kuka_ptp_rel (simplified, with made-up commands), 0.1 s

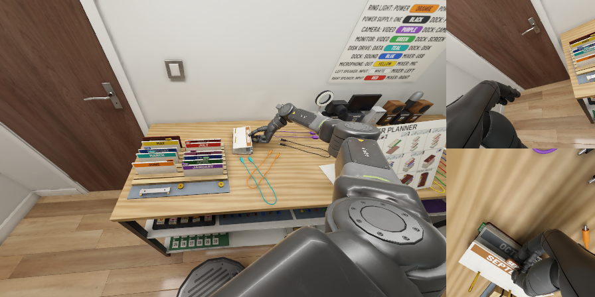R joints 66 65 -79 51 -53 67 -85, 531 -482 58, 51 81 -30, -17 -24 -95, 0, tips 15 39 124, 24 53 125, 6 54 124, -11 43 56, -22 42 51. L joints 32 119 19 117 121 -86 33, 272 340 477, 0 0 -100, -100 0 0, 96, tips 15 12 123, 21 -106 124, 4 -106 125, -13 -107 122, -28 -104 102. Torso joints 308. Base. Head -30 44. Camera 76 -42 581, 61 -36 -71, -50 -87 1

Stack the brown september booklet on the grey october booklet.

R: PTP_REL {A1 0.11, A2 -0.14, A3 -0.43, A4 0.20, A5 -1.01, A6 -0.54, A7 0.49}
